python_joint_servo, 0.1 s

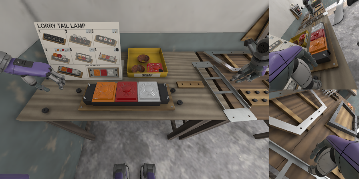R joints 121 62 -121 58 -96 67 -94, 517 -571 28, -2 26 -96, 8 -96 -27, 17, tips 15 31 124, 24 63 125, 6 63 125, -10 40 66. L joints 139 90 -117 108 120 -65 -58, 397 340 113, 0 0 -100, -37 93 0, 38, tips 15 -20 125, 24 -73 125, 6 -73 125, -10 -40 66. Torso joints 442. Base. Head 0 54. Camera 155 0 435, 58 0 -81, 0 -100 0
right.servo_j([2.119, 1.086, -2.112, 1.008, -1.679, 1.174, -1.646])
right.gripper.move(0.017)
right.move_thumb(0.015, 0.031, 0.124)
right.move_index(0.024, 0.063, 0.125)
right.move_middle(0.006, 0.063, 0.125)
right.move_ring(-0.010, 0.040, 0.066)
left.servo_j([2.418, 1.567, -2.044, 1.883, 2.094, -1.132, -1.018])
left.gripper.move(0.038)
left.move_thumb(0.015, -0.020, 0.125)
left.move_index(0.024, -0.073, 0.125)
left.move_middle(0.006, -0.073, 0.125)
left.move_ring(-0.010, -0.040, 0.066)
torso.move(0.442)
base.move(0.000, 0.000, 0.000)
head.move(-0.001, 0.948)

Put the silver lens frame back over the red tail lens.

right.servo_j([2.074, 1.074, -2.111, 1.005, -1.677, 1.136, -1.621])
right.gripper.move(0.016)
right.move_middle(0.006, 0.062, 0.125)
right.move_ring(-0.010, 0.040, 0.067)
head.move(-0.001, 0.946)
